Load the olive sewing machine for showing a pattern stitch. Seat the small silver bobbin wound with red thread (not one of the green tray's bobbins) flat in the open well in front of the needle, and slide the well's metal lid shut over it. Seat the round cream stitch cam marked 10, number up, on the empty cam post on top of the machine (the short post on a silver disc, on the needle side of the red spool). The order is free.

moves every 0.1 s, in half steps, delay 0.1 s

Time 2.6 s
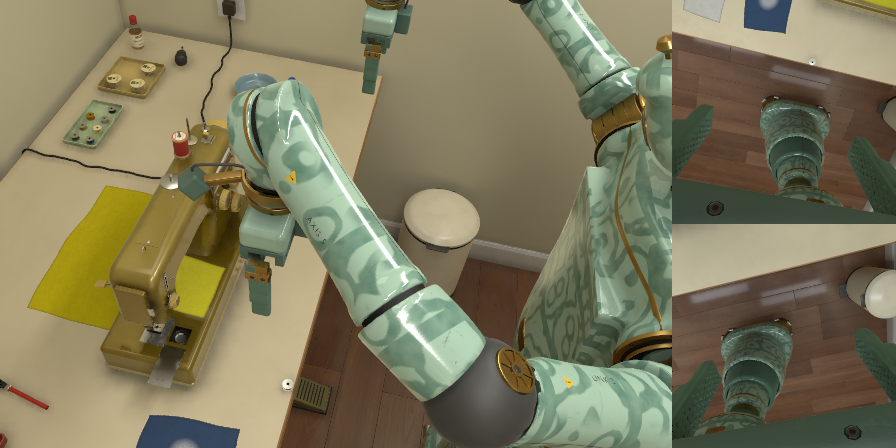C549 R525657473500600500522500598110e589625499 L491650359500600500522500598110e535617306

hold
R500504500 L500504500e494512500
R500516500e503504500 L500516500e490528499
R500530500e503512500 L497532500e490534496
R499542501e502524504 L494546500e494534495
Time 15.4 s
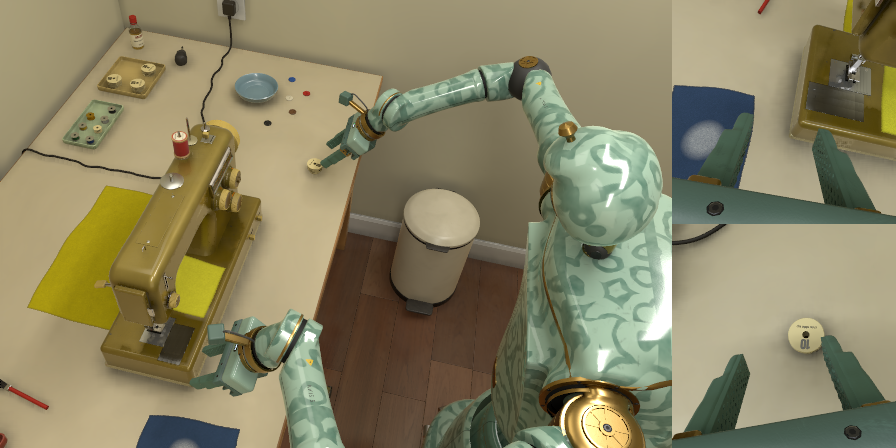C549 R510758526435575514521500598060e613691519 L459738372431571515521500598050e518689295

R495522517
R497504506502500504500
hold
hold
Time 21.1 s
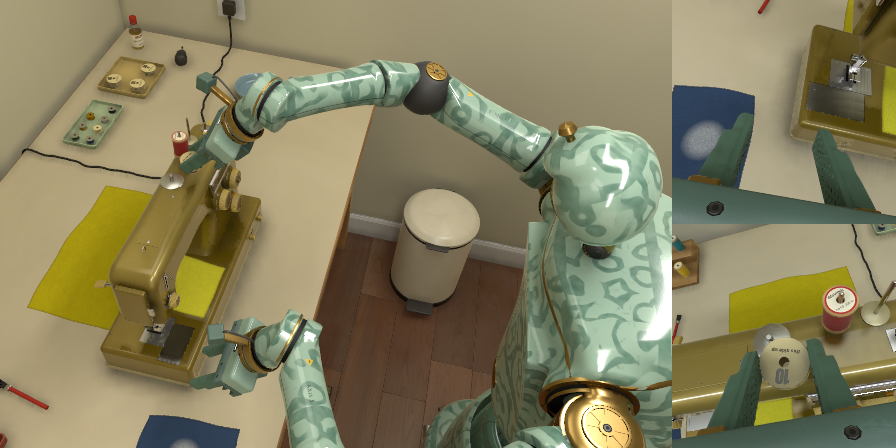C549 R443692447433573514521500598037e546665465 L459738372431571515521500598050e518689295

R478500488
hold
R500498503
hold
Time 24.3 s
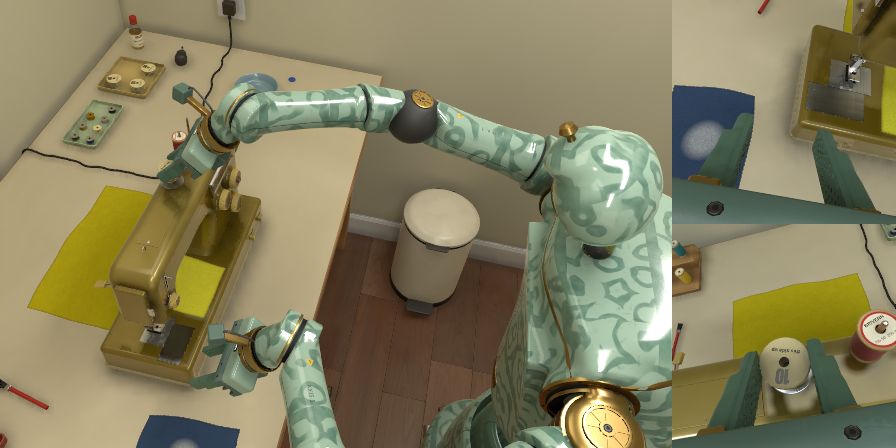C549 R437696447432572514521500598037e543669457 L459738372431571515521500598050e518689295

hold
hold
hold
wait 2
R504498498
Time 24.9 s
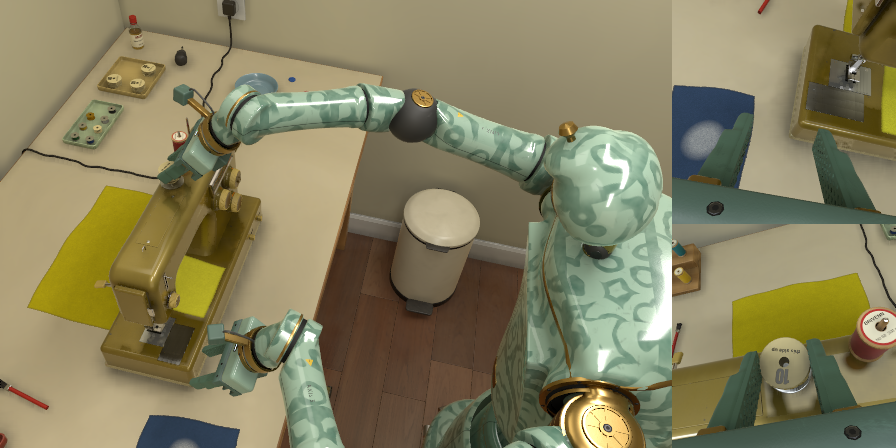C549 R437697447432572514521500598037e543669458 L459738372431571515521500598050e518689295

hold
hold
R503504500
R503512500
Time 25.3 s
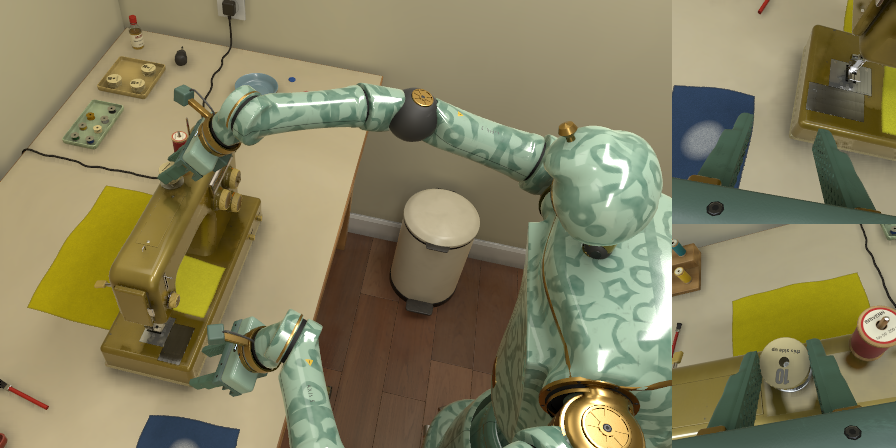C549 R437697447432572514521500598037e543669458 L459738372431571515521500598050e518689295

R503514500
R503508500501500499517
hold
R501500499500500500500
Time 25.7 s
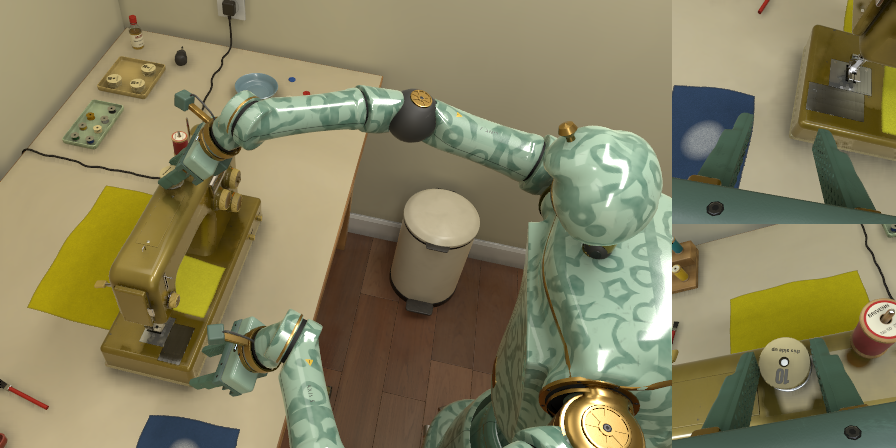C549 R437699447432572515521500598054e543670459 L459738372431571515521500598050e518689295

hold
R503496500
R508484500
R516470498e509476511
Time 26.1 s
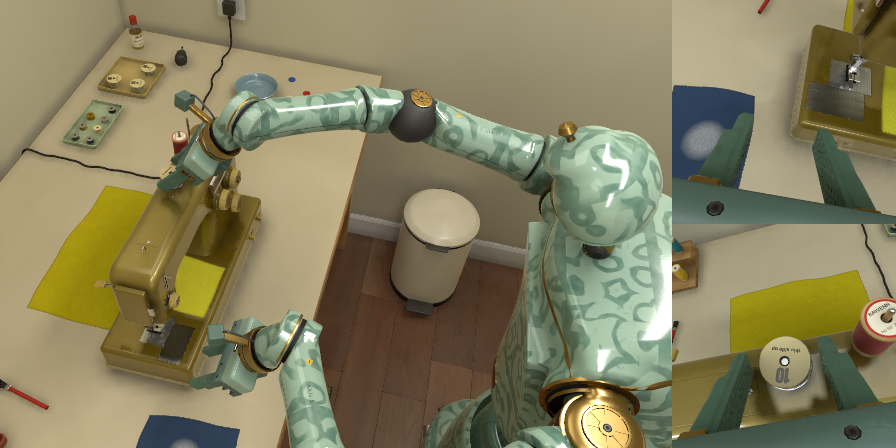C549 R437698447432572515521500598054e543670459 L459738372431571515521500598050e518689295

R531460493
R548452490
R558454491
R562460489
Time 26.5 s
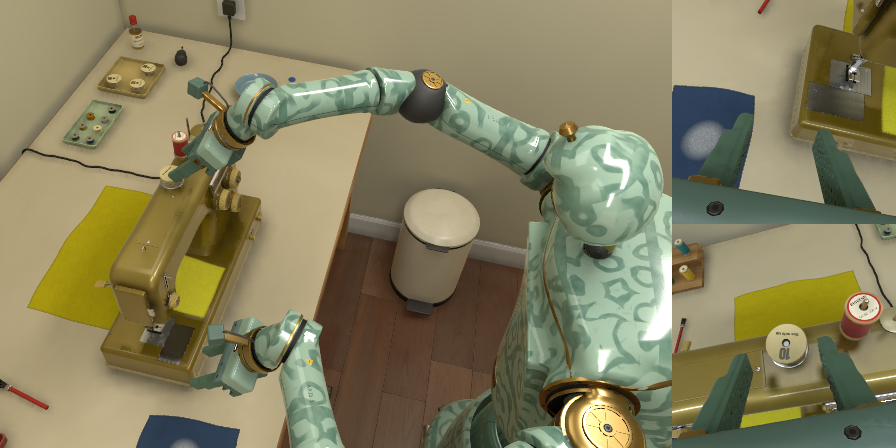C549 R446689445432572515521500598054e548662467 L459738372431571515521500598050e518689295

R551470490
R537478493
R520488497
hold
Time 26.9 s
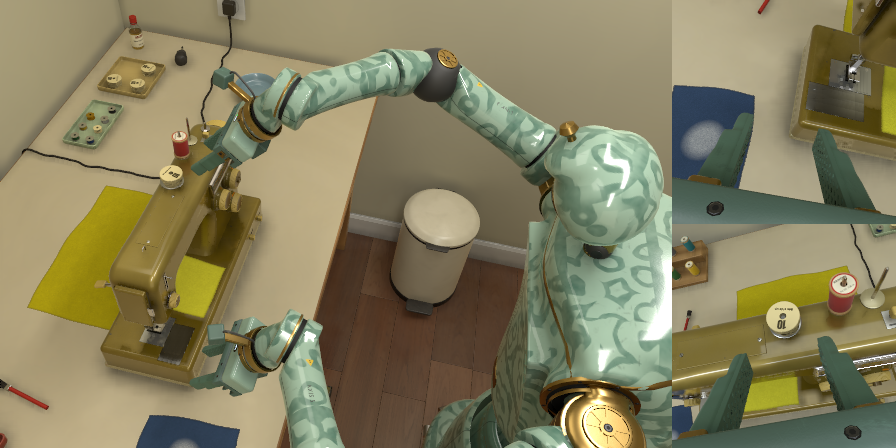C549 R454684443432572514521500598054e552658472 L459738372431571515521500598050e518689295

hold
hold
hold
hold
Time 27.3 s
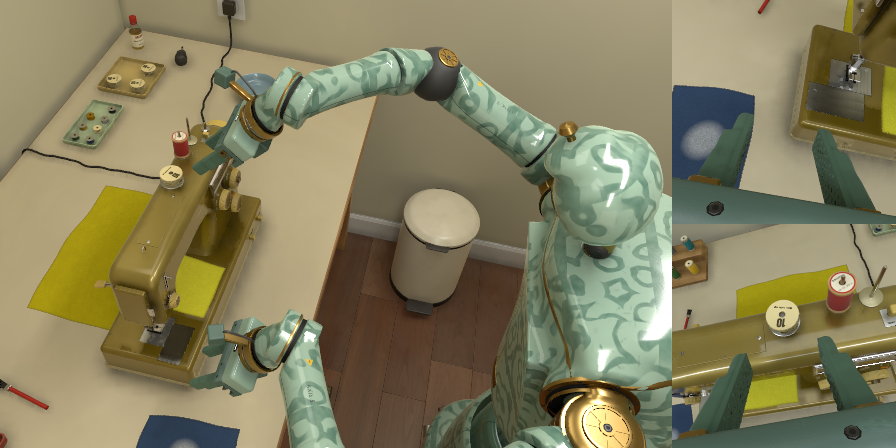C549 R454684443432572514521500598054e552658472 L459738372431571515521500598050e518689295

hold
hold
hold
hold
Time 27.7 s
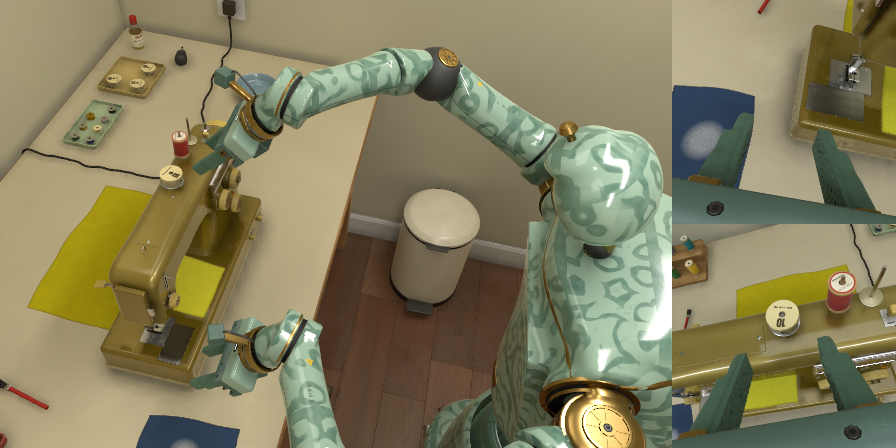C549 R454684443432572514521500598054e552658472 L459738372431571515521500598050e518689295

done
